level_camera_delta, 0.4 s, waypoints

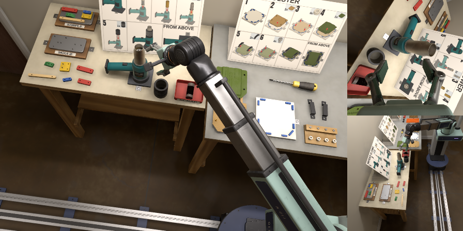R -5 867 588, -45 81 37, -45 -56 69, 80. Base. Camera 1860, 7 92 39, 100 -7 0

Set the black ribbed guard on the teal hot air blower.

R520531484520410445500 B500500500
